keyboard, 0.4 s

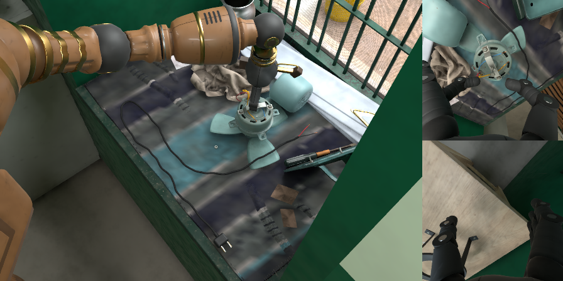R 114 818 -181, 0 100 0, 11 0 99, 126, tips 0 -75 145, 23 74 147, 0 74 147, -23 74 147. L 118 906 678, 0 100 1, -27 1 -96, 40, tips 0 30 129, 23 -102 129, 0 -28 130, -23 -102 129. Camera 1093, 0 86 51, 100 0 0

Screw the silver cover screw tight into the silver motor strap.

L> a17 r63 s17 x1
